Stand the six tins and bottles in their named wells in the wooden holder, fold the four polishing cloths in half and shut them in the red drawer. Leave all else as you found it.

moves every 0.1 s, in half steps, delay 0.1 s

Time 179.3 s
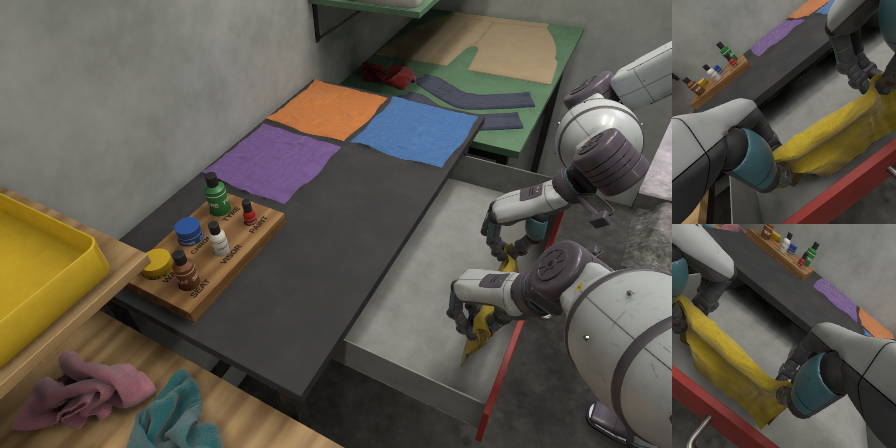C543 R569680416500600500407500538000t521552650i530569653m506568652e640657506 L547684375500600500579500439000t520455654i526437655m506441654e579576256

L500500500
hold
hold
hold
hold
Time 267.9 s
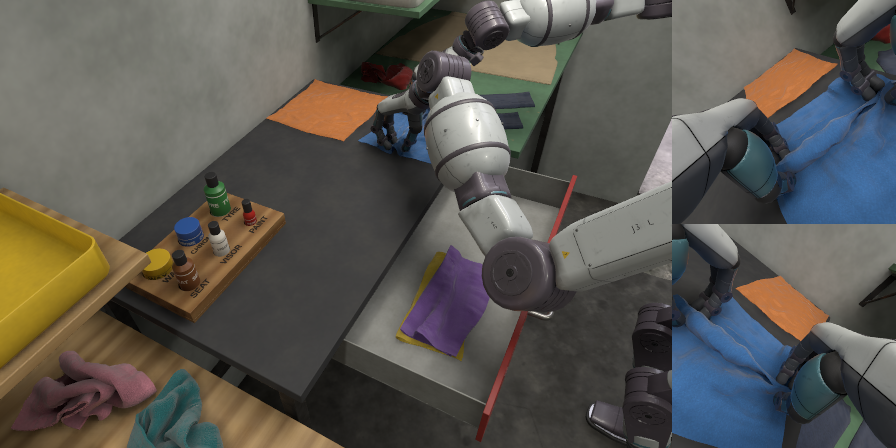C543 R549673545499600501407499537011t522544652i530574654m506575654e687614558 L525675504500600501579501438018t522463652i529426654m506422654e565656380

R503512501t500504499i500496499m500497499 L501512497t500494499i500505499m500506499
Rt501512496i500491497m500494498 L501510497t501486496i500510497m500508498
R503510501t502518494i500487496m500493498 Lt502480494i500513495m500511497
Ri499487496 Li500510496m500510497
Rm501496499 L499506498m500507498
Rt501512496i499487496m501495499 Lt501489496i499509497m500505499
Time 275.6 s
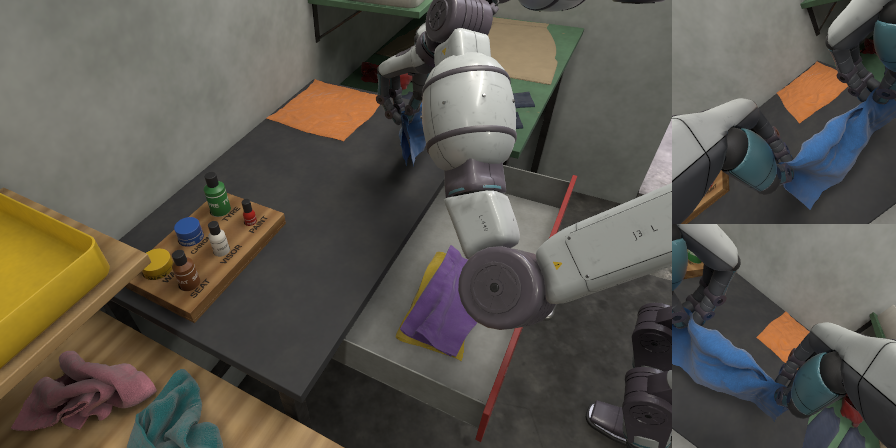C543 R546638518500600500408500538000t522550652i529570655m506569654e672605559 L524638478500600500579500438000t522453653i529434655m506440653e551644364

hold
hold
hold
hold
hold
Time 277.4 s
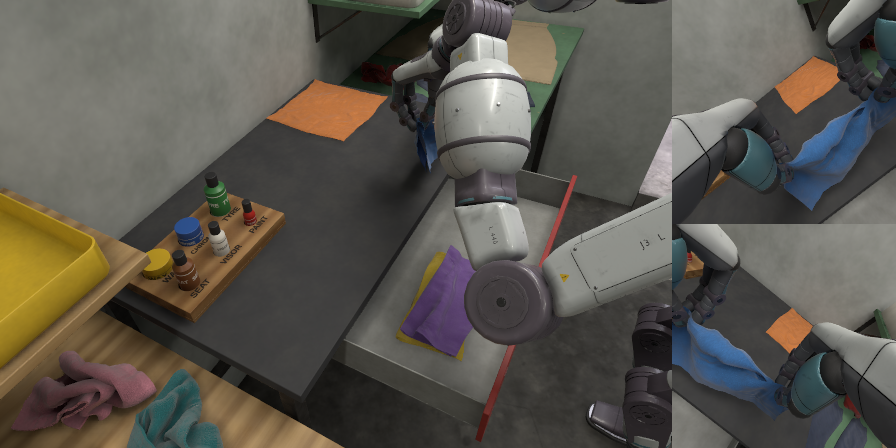C543 R554638510503600499407503538000t522550652i529570655m506569654e674606559 L532639470502600498579497438000t522453653i529434655m506440653e552646358

R541504460497500492500 L540506462495500493500e506506475
R541508462497500492500 L541508462495500493500e494494466
R542512464497500491500e505500502 L541512462494500494500e484480457
R542514464497500491500e504500501 L541516462493500492500e479474454
R540512464497500491500e504502501 L540514464493500492500e480470456
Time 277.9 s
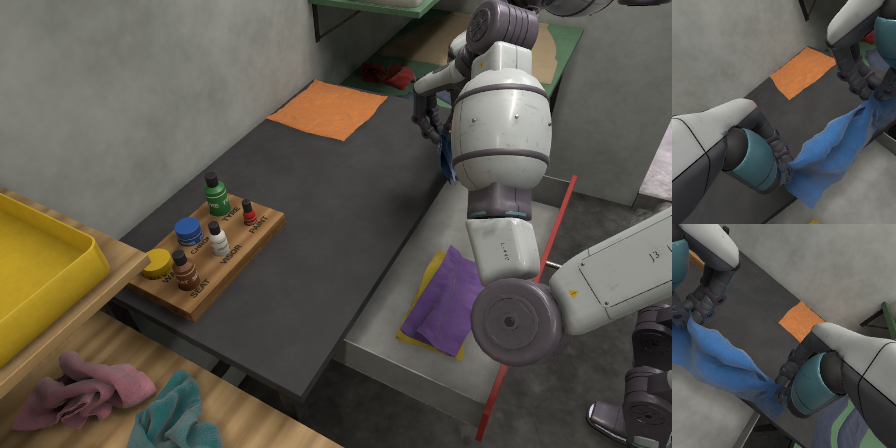C543 R564639500508600497408509538000t522550652i529570655m506569654e675607559 L543641460507600495578492439000t522452653i529434655m506440653e552646350

R541522466497500492500e508510499 L539520467495500493500e484472455
R540528469498500494500 L539526471496500495500e488476455
R539534473496500495500 L539534473496500495500e500492460
R538534476 L537538474e511508466
R538538476499500496500 L538540476499500496500
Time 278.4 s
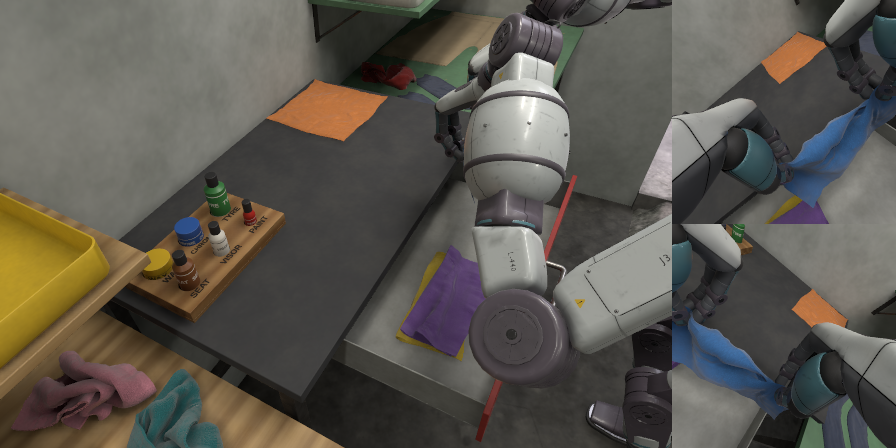C543 R575645492514599494408515537000t522550652i529570655m506569654e678609559 L553646451511599491578486439000t522452653i529434655m506440653e549640338

R537540474 L536538476499500496500
R536536476499500496500 L536538476
R536538476 L536540476497500497500
R538538476499500496500 L538540476
R538540476 L536538476
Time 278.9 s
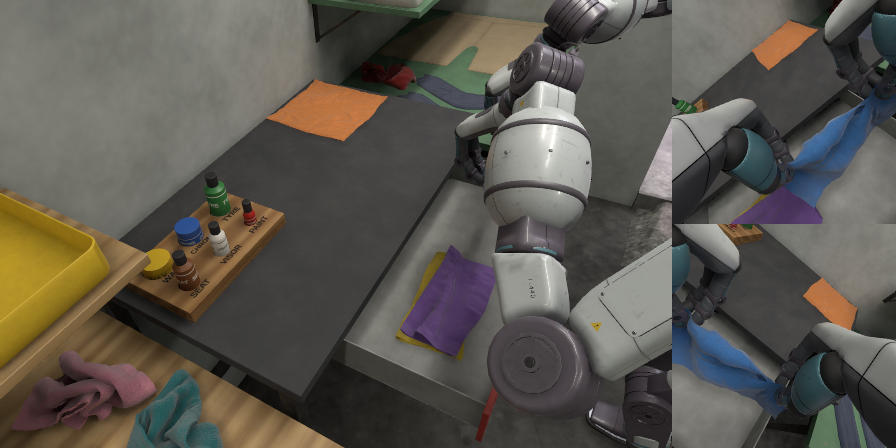C543 R586656485516598493409518537000t522550652i529570655m506569654e684615558 L564657444514598489578483439000t522452653i529434655m506440653e556646330

R538538476 L535538474499500498500
R538538476499498498500e522512496 L536540476
R537538478e520510497 L537538478497502499500
R533534480499500498500 L535536479
R532532482 L531534480499500498500
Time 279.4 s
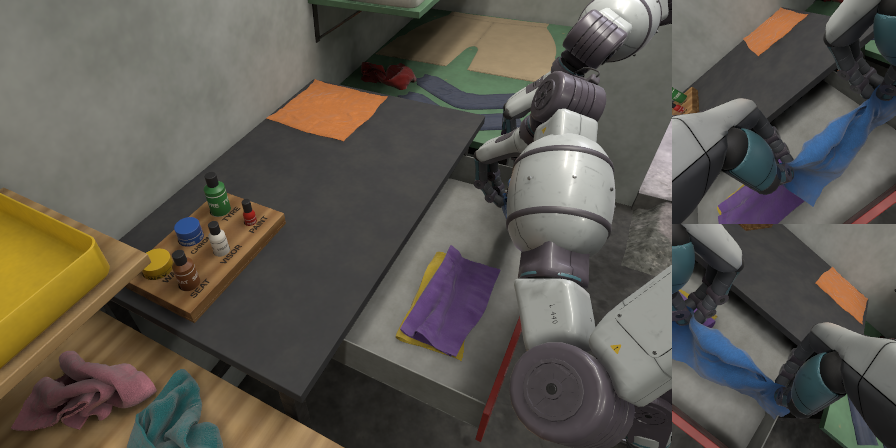C543 R595666479518598493409519537000t522550652i529570655m506569654e690619557 L573667438514598488577481439000t522452653i529434655m506440653e562650322

R528528483 L526528484
R523524487 L522524486
R519520489 L517520489
R514516493 L514516491e506500487
R511512494 L511512494e503498490
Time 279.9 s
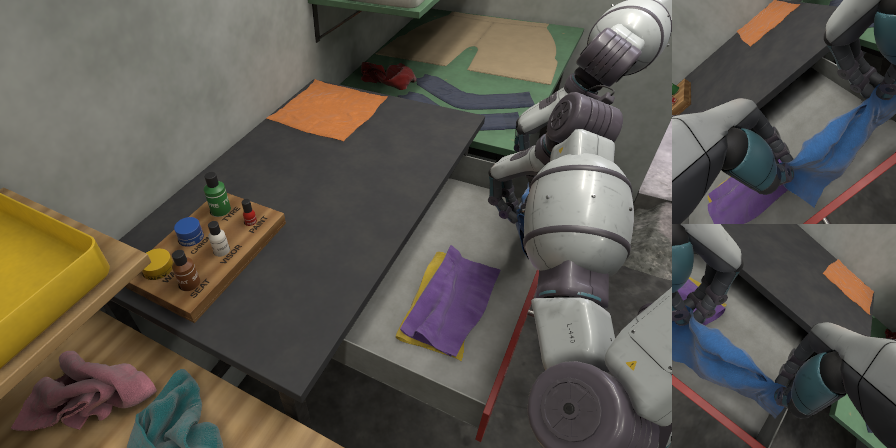C543 R602672475518598493409519537000t522550652i529570655m506569654e693622555 L580674434515598488577481439000t522452653i529434655m506440653e566651318

R507508495 L507508495
R505506496 L505506496
hold
L502502499
hold
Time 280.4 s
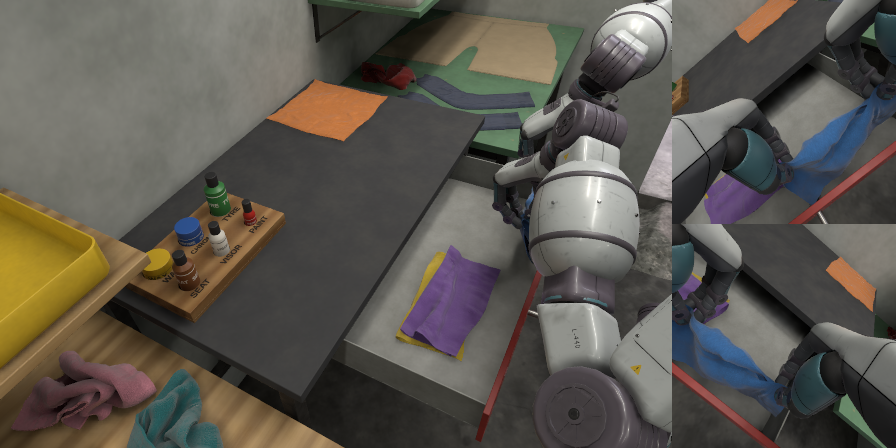C543 R603674474518598493409520537000t522550652i529570655m506569654e694623555 L581675433515598488577481439000t522452653i529434655m506440653e566651316

hold
hold
hold
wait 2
R501502502 L498502501
R499504503 L498504501
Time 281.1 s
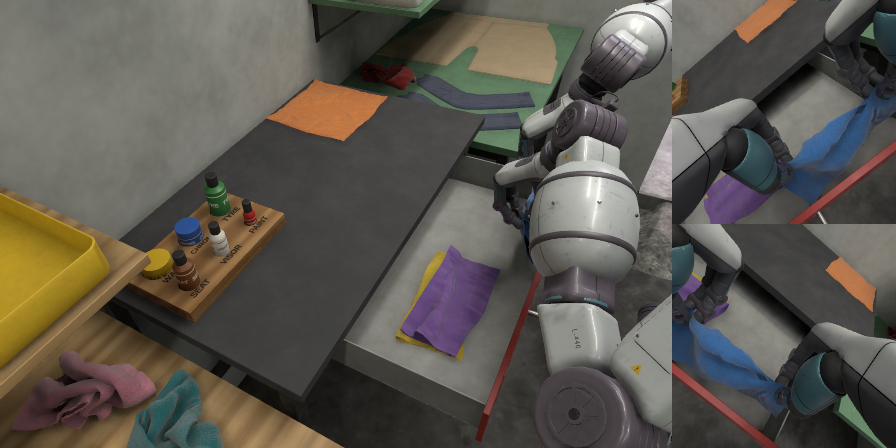C543 R603674474518598493409520537000t522550652i529570655m506569654e694623555 L581676433515598488577481439000t522452653i529434655m506440653e567651316

R496508501 L497506503
R496510501 L497510503
R494514502501500502500 L495514504501500502500
R493518505 L491518503
R489522506499500503500 L488522507501500502500
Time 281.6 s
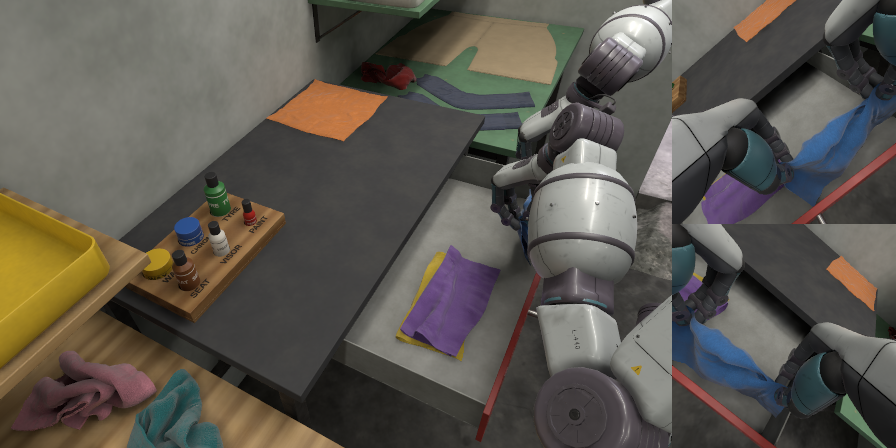C543 R602677475518598493409519537000t522550652i529570655m506569654e695624554 L580678434515598489577481439000t522452653i529434655m506440653e567652316

R486524507501500504500 L486524509501500504500
R483526511501500504500 L484524510503500503500
R481526511502500506500e502504499 L481524511504500505500
R481526513502500506500e504502499 L478524510504500505500
R481526511503500508500e503506497 L481526511504500505500
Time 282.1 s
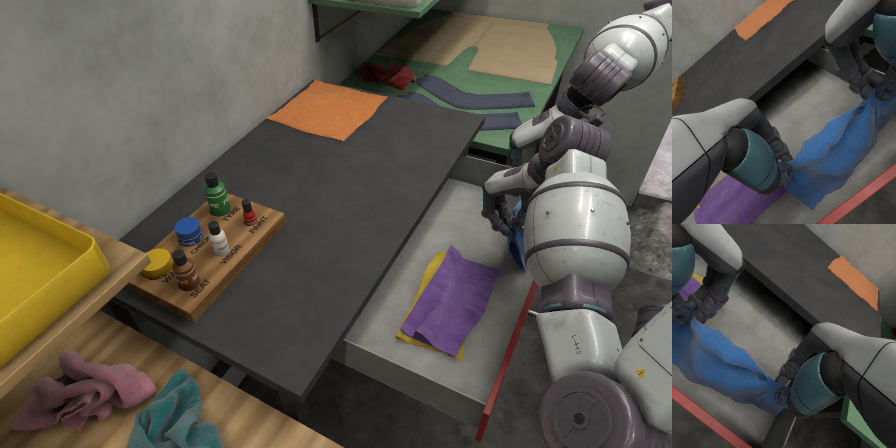C543 R598682477515599494409516537000t522550652i529570655m506569654e695625554 L576684436512599490578484439000t522452653i529434655m506440653e568652315

R481526511503500508500e505508496 L481526511504500505500
R483528511502500506500e504510494 L481526511504500505500
R481526511502502506500e502508495 L481524511506500506500
R481526511503500508500 L480526509
R481526511503500508500 L480526509504500505500
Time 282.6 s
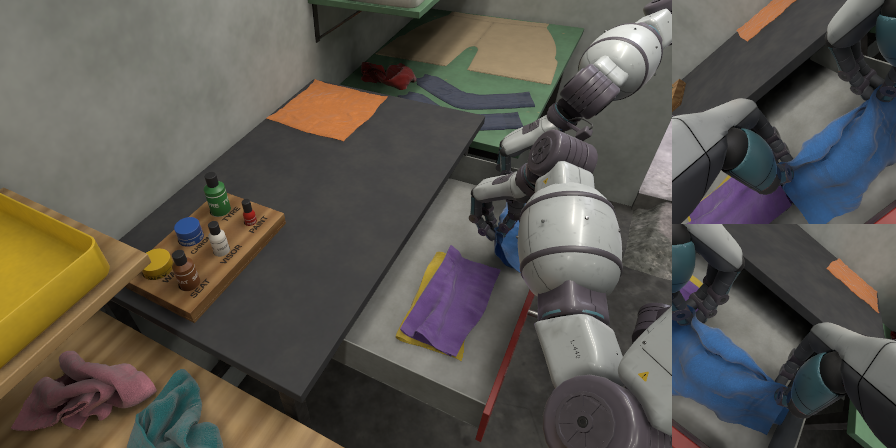C543 R593689480510599496408511537000t522550652i529570655m506569654e696627553 L571690440508599493578490438000t522452653i529434655m506440653e570653314

R481526511502500506500 L479524512505500507500
R479524512502500506500 L481524513
R477522513502500506500 L477522513504500505500e500500500
R476520515502500506500 L475518513506500504500e496498501
R476518515502500506500 L475516513e496500501
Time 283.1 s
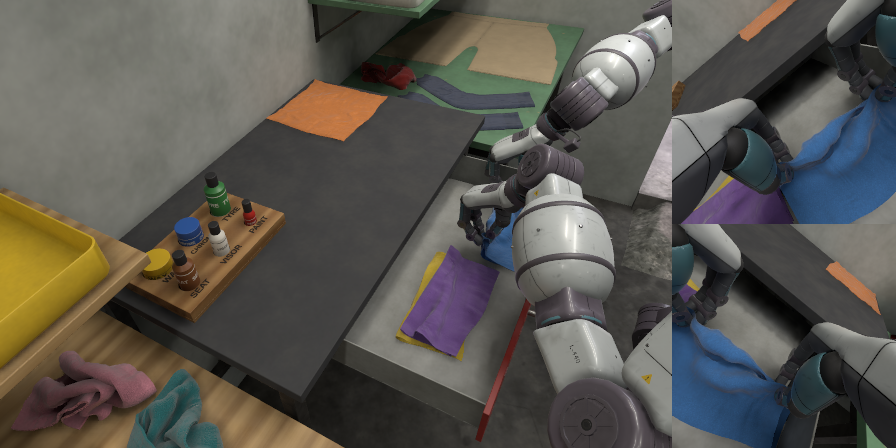C543 R587696483505600498407505538000t522550652i529570655m506569654e696629551 L566697443504600496578495438000t522452653i529434655m506440653e571654314

R476514515502500506500 L476514515503500503500e499502504
R476512515 L476512515504500505500e500500506
R479512512501500504500 L479512512
R483512511 L484512508
R486508507501500504500 L486508507501500502500
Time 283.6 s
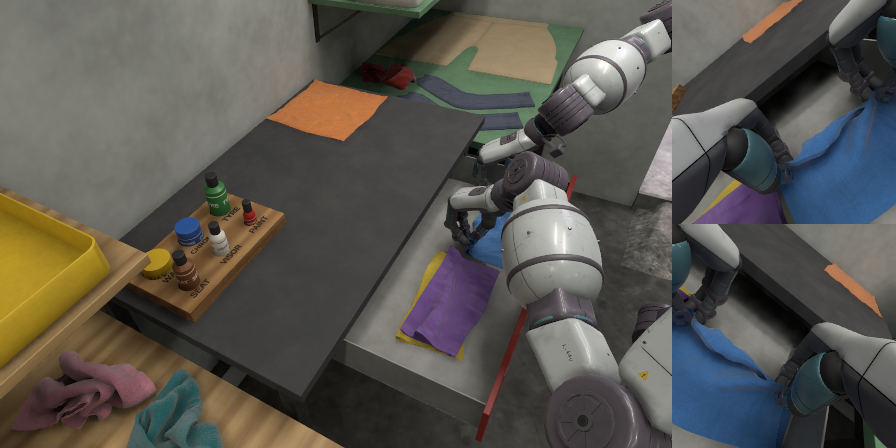C543 R581700487501600500407501537000t522550652i529570655m506569654e694631550 L559701447501600499578499438000t522452653i529434655m506440653e570654315

R489504506 L489506506
R493504505 L493504505503500501500
hold
hold
hold
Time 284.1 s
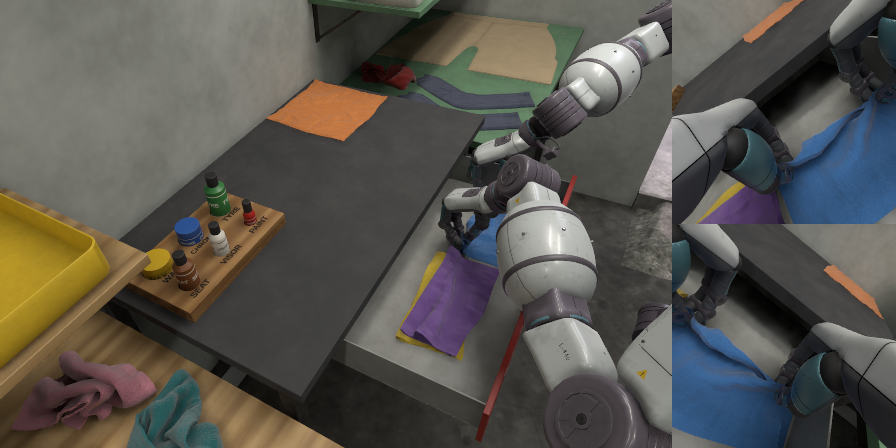C543 R579701489500600500407500538000t522550652i529570655m506569654e694632550 L557702448500600500578500438000t522452653i529434655m506440653e570654315

R498500501
hold
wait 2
Rt501515494i500487495m500495497 L498500501t502482494i500514495m500501499
Rt500500499i500500498m500505499 Lt501497498i501499499m499489501
Rt499483501i501514500m500513500 Lt500514500i501485501m499475502
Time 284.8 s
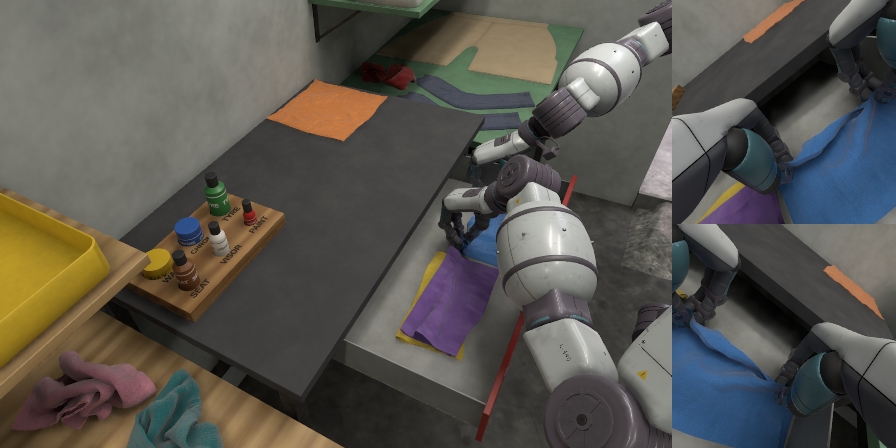C543 R578701489500600500407500537000t522550652i529570655m506569654e693632550 L557702448500600500578500438000t522453653i529434655m506439653e570654315

Rt499477502i500517500m500514500 Lt500521500i501481500m500480501
Rt499479502i500517501m500515501 Lt499521501i500483499m500486500
Rt500490501i500508501 Lt500510500i500489499m500491500
Ri500503500 Lt500503500i500494500
hold
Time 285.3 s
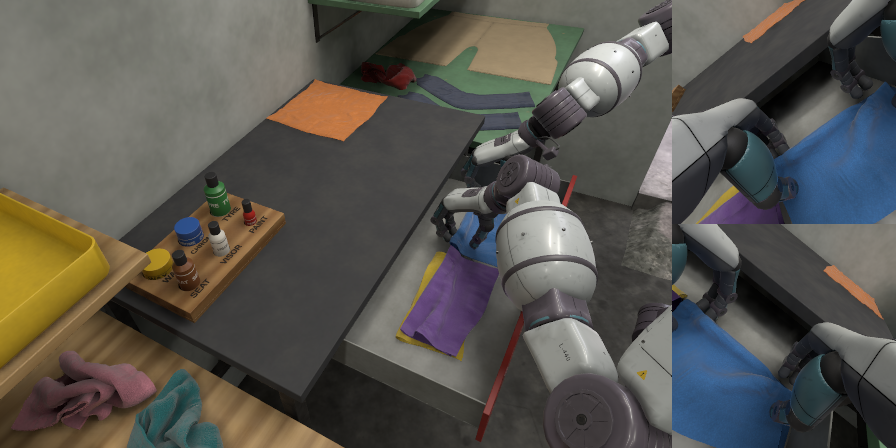C543 R578701489500600500407500537042t521527653i530590655m506589654e693632550 L557702448500600500578500438040t521473653i530413654m506412654e570654315

hold
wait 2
R500498500 L500498500
hold
R497498499 L498496501
R497498499
